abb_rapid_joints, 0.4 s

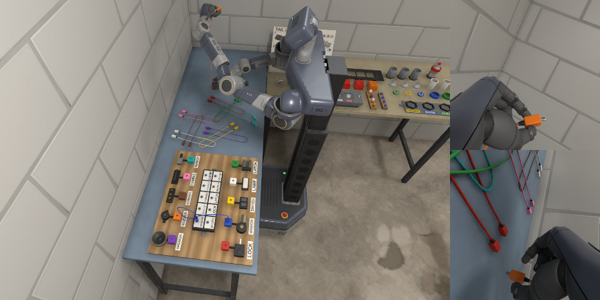R joints 99 62 -112 107 55 -22 -60, 481 -343 77, 65 -36 -67, 48 88 -1, 18, tips 15 23 124, 15 71 126, 6 43 74, -10 40 66, -21 39 59. L joints -33 95 -32 25 101 -51 8, 463 -380 558, -57 -77 -29, -68 64 -35, 2, tips 15 -34 124, 16 -57 125, 6 -45 62, -10 -43 56, -22 -42 51. Torso joints 649. Base. Camera 239 1108 1289, 8 -61 -79, -99 -12 0
T_ROB_R: MoveAbsJ [98.9,62.0,-112.4,107.0,54.7,-22.2,-60.3], vmax, fine, tool0;
T_ROB_R: g_MoveTo 18.3;
T_ROB_R: Set_thumb [14.7,23.5,124.2];
T_ROB_R: Set_index [14.9,70.5,125.5];
T_ROB_R: Set_middle [5.9,43.0,74.0];
T_ROB_R: Set_ring [-10.1,39.9,66.0];
T_ROB_R: Set_little [-21.3,39.5,59.0];
T_ROB_L: MoveAbsJ [-32.9,95.2,-31.8,25.1,101.0,-51.5,8.1], vmax, fine, tool0;
T_ROB_L: g_MoveTo 2.4;
T_ROB_L: Set_thumb [14.7,-33.9,123.9];
T_ROB_L: Set_index [15.9,-57.1,125.2];
T_ROB_L: Set_middle [6.4,-45.3,62.5];
T_ROB_L: Set_ring [-9.9,-43.3,55.6];
T_ROB_L: Set_little [-21.8,-41.8,50.6];
Set_torso [648.9];
Set_base [0.0,0.0,0.0];

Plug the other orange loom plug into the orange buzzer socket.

T_ROB_R: MoveAbsJ [94.0,64.2,-111.7,101.5,59.9,-18.4,-62.4], vmax, fine, tool0;
T_ROB_R: g_MoveTo 18.4;
T_ROB_R: Set_thumb [14.6,23.6,124.2];
T_ROB_R: Set_index [14.7,70.3,125.4];
T_ROB_R: Set_middle [5.7,43.1,74.2];
T_ROB_R: Set_ring [-10.2,39.8,65.9];
T_ROB_R: Set_little [-21.0,39.5,59.0];
T_ROB_L: MoveAbsJ [-32.9,95.2,-31.8,25.3,101.0,-51.4,8.2], vmax, fine, tool0;
T_ROB_L: g_MoveTo 0.0;
T_ROB_L: Set_thumb [17.0,-51.6,118.0];
T_ROB_L: Set_index [19.3,-39.7,118.2];
T_ROB_L: Set_middle [6.4,-45.4,62.4];
T_ROB_L: Set_ring [-10.0,-43.5,55.5];
T_ROB_L: Set_little [-21.1,-41.0,51.2];
